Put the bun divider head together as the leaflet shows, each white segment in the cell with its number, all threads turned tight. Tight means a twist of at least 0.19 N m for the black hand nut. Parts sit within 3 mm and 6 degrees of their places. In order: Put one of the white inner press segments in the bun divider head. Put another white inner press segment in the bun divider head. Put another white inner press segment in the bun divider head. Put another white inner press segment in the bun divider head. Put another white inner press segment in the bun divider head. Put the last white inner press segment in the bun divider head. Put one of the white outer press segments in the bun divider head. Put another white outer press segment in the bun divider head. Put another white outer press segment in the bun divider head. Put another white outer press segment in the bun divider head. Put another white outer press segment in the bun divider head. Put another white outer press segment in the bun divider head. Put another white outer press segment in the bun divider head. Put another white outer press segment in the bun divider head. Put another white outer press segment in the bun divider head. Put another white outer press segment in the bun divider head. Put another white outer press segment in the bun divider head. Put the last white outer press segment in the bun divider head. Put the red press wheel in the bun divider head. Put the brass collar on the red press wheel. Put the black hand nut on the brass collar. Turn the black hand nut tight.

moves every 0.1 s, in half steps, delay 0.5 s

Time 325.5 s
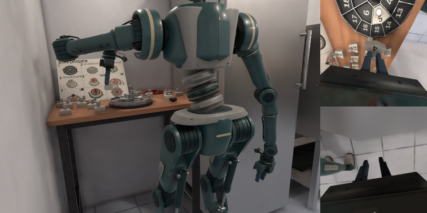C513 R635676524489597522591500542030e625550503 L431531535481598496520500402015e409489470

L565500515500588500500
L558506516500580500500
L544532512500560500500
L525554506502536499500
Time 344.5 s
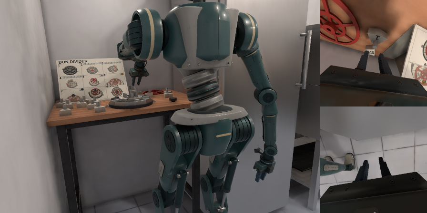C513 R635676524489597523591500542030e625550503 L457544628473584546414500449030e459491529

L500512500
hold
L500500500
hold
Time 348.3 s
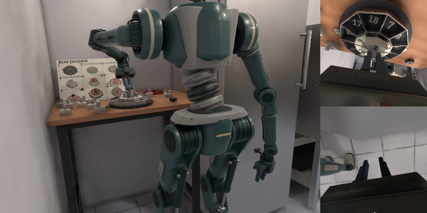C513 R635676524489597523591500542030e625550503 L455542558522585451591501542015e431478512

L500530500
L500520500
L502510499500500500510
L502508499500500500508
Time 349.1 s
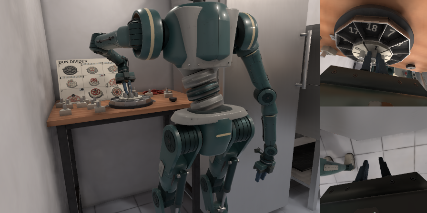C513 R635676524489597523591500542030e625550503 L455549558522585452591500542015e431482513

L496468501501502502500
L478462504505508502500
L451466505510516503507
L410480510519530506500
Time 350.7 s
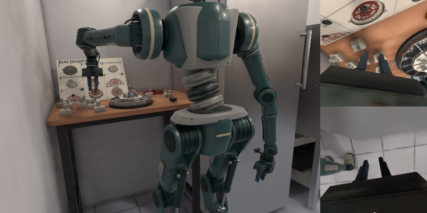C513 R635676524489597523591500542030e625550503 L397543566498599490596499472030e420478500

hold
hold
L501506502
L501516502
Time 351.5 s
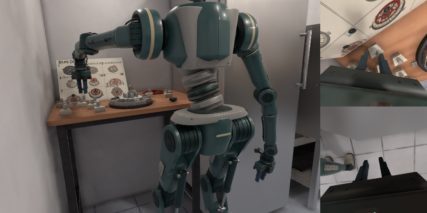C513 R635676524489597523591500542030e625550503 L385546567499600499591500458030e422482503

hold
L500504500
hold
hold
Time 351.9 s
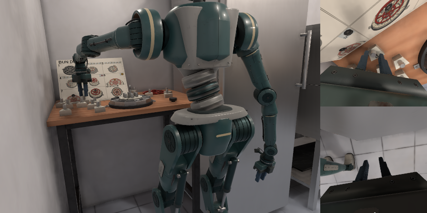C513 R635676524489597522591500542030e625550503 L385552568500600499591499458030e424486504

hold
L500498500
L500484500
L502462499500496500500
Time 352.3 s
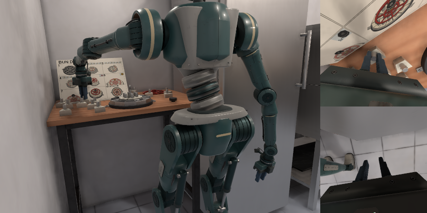C513 R635676524489597523591500542030e625550503 L386555568501600500591499458016e424487505

L517436500500484500500
L537424502500470500500e479444469
L564446501500448500500
L587476501499428498500
L600494501499416498500
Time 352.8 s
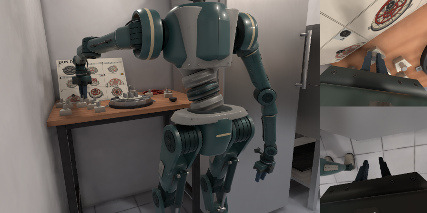C513 R635676524489597522591500542030e625550503 L386553568500600500591500458015e424487504

L605498503499410498500
L607498503499408498500
L609500502499408498500
L609500504499408498500
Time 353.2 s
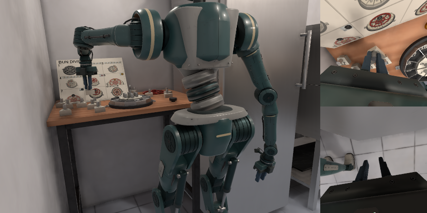C513 R635676524489597523591500542030e626550503 L396540568500600500599500488015e419477498

L611500503499406498500e516480522
L611500503499404498500
L613500503500402500500
L611500501500404500500
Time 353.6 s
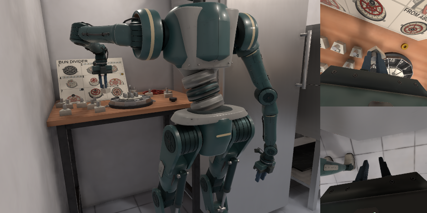C513 R635676524489597523591500542030e626550503 L419540568500600500585500552015e417473494

L607498503499408498500
L585500502499426498500
L553506500499454498500
L525512500499476498500
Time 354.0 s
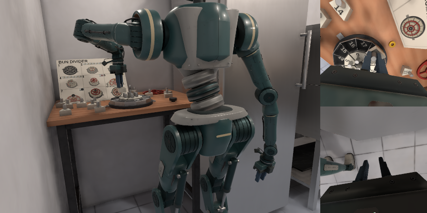C513 R635676524489597523591500542030e626550503 L443540569500600500530500595015e420469498

L509516501
L503514501
L500508500
hold
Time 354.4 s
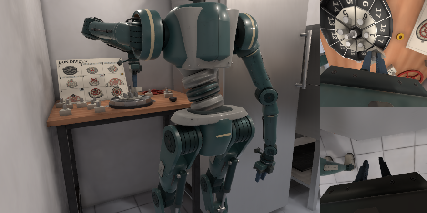C513 R635676524489597522591500542030e626549503 L462540569499600500474500597015e427466506

hold
L500500500
L497504499500498500500
L497508497e503494503
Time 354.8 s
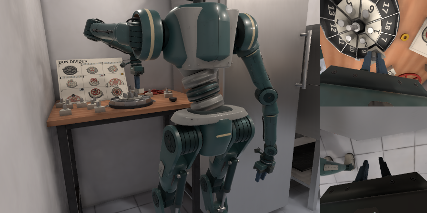C513 R635676524489597522591500542030e626549503 L466543570500600500464500593015e428467508

L497518499e503498503
L498526501501500502500e502512506
L500532500e502518506
L500528500
L500520500
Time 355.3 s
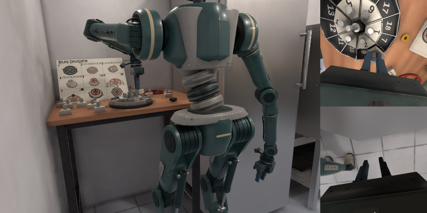C513 R635676524489597523591500542030e626549503 L466544569500600500464500593015e428467508

L500508500500500500510
L500504500500500500508
hold
hold
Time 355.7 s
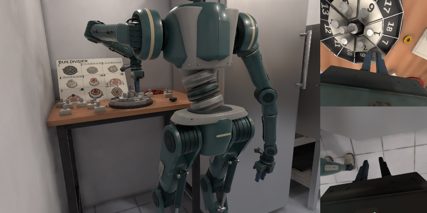C513 R635676524489597523591500542030e625550503 L465550569499600500464500593015e429469509

L500498500
L500488500
L503476501
L518474509
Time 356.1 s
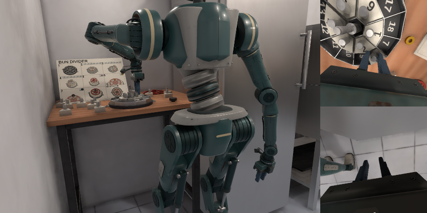C513 R635676524489597522591500542030e626550503 L465552569499600500464500593023e429470510

L540480522
L574490542
L603498557
L616500565
L621500566
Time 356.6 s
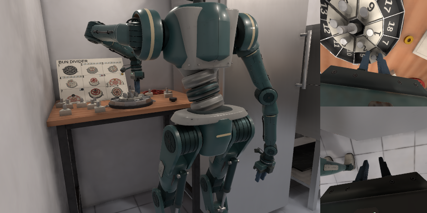C513 R635676524489597522591500542030e626550503 L465550569499600500464500593023e429469509

L615500561
L605500557
L573500540
L540500522
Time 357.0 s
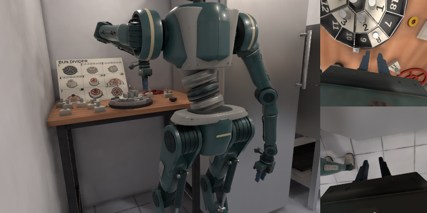C513 R635676524489597522591500542030e626550503 L480547578499600500464500593023e440470519

L512500511
L504500505
hold
hold
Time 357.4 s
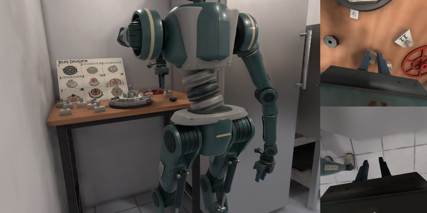C513 R635676524489597522591500542030e626550503 L505547591499600499463500593023e464475531

hold
L498508501500500500507
L500516500
L500528500
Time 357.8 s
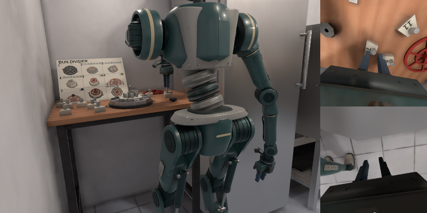C513 R635676524489597523591500542030e626550503 L510547594499600500463500593023e471476533

L500534500502500499500
L500532500
L500524500499500498479
hold
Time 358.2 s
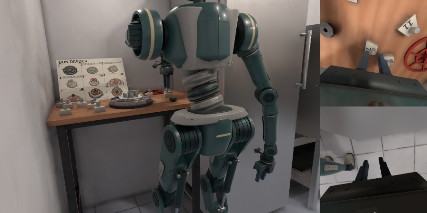C513 R635676524489597523591500542030e626550503 L510548594499600500464500593030e471477533

L500502500500500500500
L500500500
hold
hold
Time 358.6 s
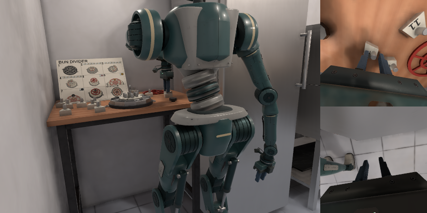C513 R635676524489597523591500542030e626550503 L510554594499600500464499593030e471480533

L498498501
L495484498500508500500
L488462496500522500500
L473432488500548500500
L460412482500574500500
L450428477500588500500
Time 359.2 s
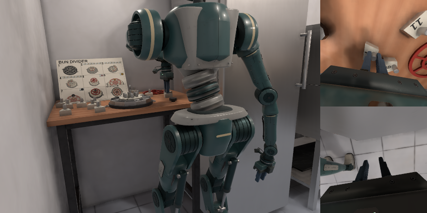C513 R635676524489597523591500542030e626550503 L510555595500600500464500593015e471481533

L445456477500594500500
L448482478500594500500
L448494478500596500500
L445498477501596502500
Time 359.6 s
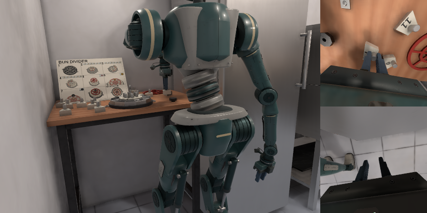C513 R635676524489597522591500542030e626550503 L508549594500600500476500597015e466476532

L445500477501596502500e453498474
L445500477500596500500e457494475
L445500477498596501500e459500474
L445500477500596500500
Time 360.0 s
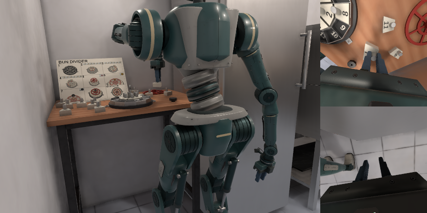C513 R635676524489597523591500542030e626550503 L496536588500600500549500587015e453470527

L445500477500598500500
L448500478500596500500
L448500478500596500500
L447500476500596500500
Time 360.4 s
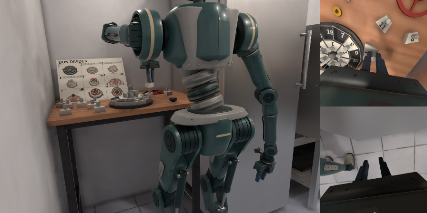C513 R635676524489597523591500542030e626550503 L484536583500600500595500532015e443470521

L447500476501594502500
L448500478501592502500
L453502481500586500500
L466512487500562500500e481502477
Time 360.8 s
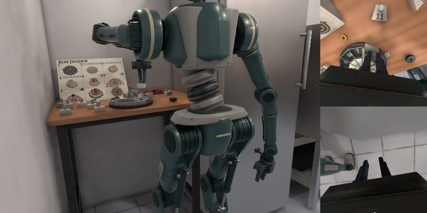C513 R635676524489597523591500542030e626550503 L472536578500600500592500460015e433471514

L478524493500538500500
L492530496500518500500
L497532499
L500520500
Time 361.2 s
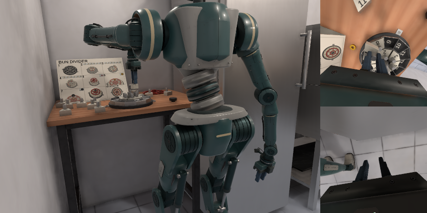C513 R635676524489597523591500542030e626550503 L460536573499600500542500409015e426473507

L500508500
hold
hold
hold
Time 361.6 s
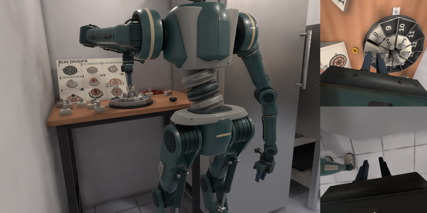C513 R635676524489597522591500542030e625550503 L455540571499600500510500401015e423475504

L500504500500502500500
L497508499
L497518499
L500526500
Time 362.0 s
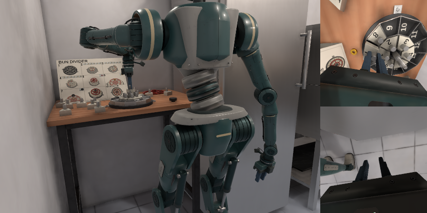C513 R635676524489597523591500542030e625550503 L455543571499600500510500401015e423476504

L502530499
L500528500
L500520500
L500510500500500500510
L500506500500500500508
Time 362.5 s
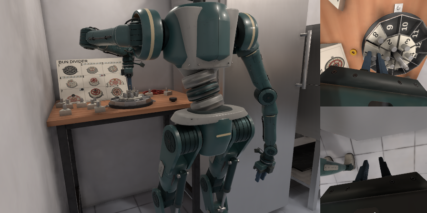C513 R635676524489597523591500542030e625550503 L454546571499600500510500400015e423477504

hold
hold
L500496500
L500482500
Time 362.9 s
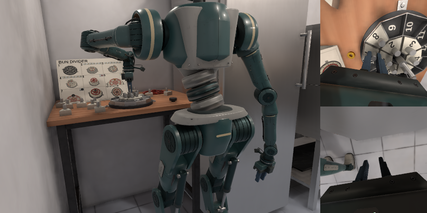C513 R635676524489597523591500542030e625550503 L455551571499600500510500400015e423480505

L504466501500502500500
L522460507499510503500
L542462517500522506507
L571474539501540510500
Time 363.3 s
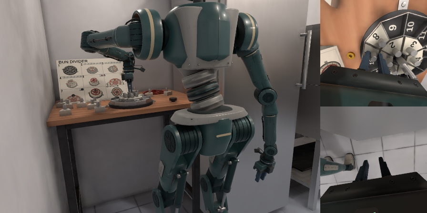C513 R635676524489597523591500542030e625550503 L455552571499600500510500400023e424480505

L591490559502556512500
L588500581503564514500
L571502598505564513500
L547504611507562513500
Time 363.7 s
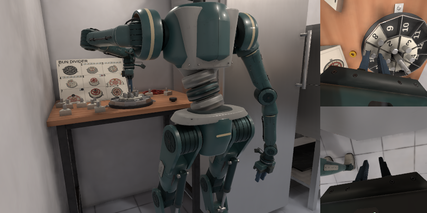C513 R635676524489597523591500542030e625550503 L456546571499600500506500400023e424477505

L528506611508558512500
L512512583507542508500
L501516546506522504500
L497514522
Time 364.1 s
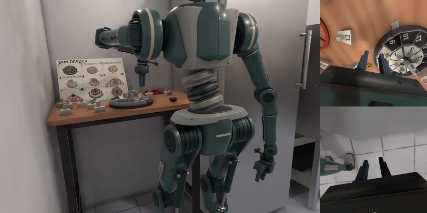C513 R635676524489597522591500542030e625550503 L474542584490599503468500405030e439476520

L500508511502502499500
L499502504500502500500
hold
hold
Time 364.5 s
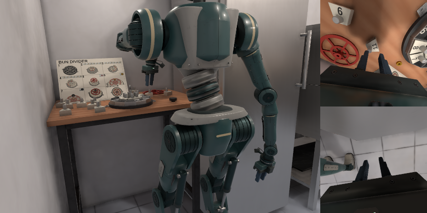C513 R635676524489597522591500542030e625550503 L482544605486598511433499426030e460480530

L498508501
L498516501
L500528500
L501538502
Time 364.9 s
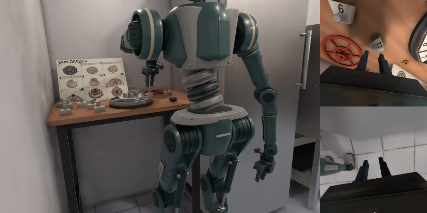C513 R635676524489597522591500542030e625550503 L482546609486598513430499429030e464482531

L501534502
L500524500501500502479
L500512500
hold
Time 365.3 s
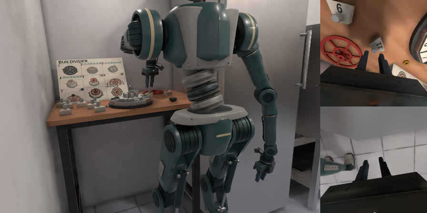C513 R635676524489597523591500542030e625550503 L481547609486598513430499429030e464483531

hold
hold
hold
L499496498500498500500
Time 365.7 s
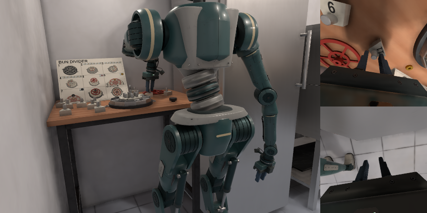C513 R635676524489597522591500542030e625550503 L481554609485598513430499429028e465487532

L499482485500492500500
L496466470500482500500
L492446441501466497500
L491432414499450498500e420436466
L488442392497438499500
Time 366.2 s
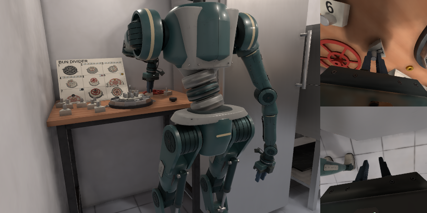C513 R635676524489597523591500542030e625550503 L481555609485598513430499429015e466487532

L487468373497426499500
L488490362497420499500
L488498356497416499500
L487500360497418499500
